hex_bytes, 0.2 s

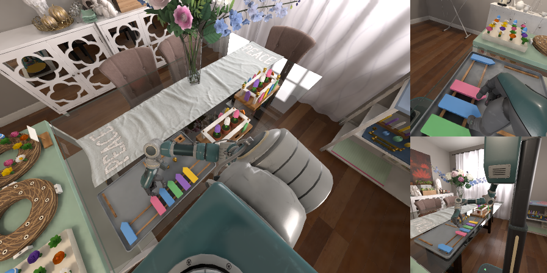R -220 697 103, 30 90 -31, -71 0 -70, 22, tips 15 21 124, 15 73 126, 6 43 74, -10 40 66, -22 39 59. Base. Head -46 60. Camera 755, 0 87 49, 100 0 0

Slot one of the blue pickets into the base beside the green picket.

7917FE8EA800800800C45800800800800800800800800800800800800800800800800800800800800
